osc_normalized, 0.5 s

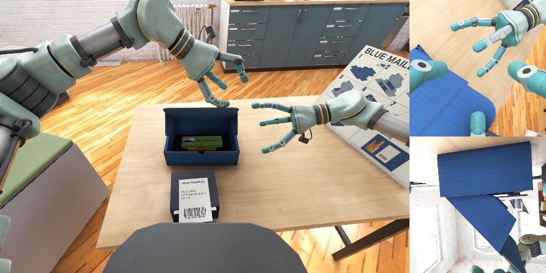R 551 -185 890, 13 91 -40, -79 34 52, 142, tips 0 -80 146, 69 40 147, -69 40 146. L 544 -68 1031, 6 -72 -69, -6 -69 72, 70, tips 0 43 147, 38 -22 146, -38 -21 146. Base. Head 0 44. Camera 108 -2 1281, 71 0 -70, 0 -100 0

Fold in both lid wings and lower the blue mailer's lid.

[0.174, 0.256, 0.008, 0.247, 0.201, 0.133, -1.00, 0.000, 0.000, 0.000, 0.000, 0.000, 0.000, 0.000, 0.000, 0.000, 0.001, 0.003, 0.000, 0.000, 0.000, 0.000, 0.00, 0.000, 0.000, 0.000, 0.000, 0.000, 0.000, 0.000, 0.000, 0.000, 0.000, 0.000, 0.000, 0.000, 0.000]
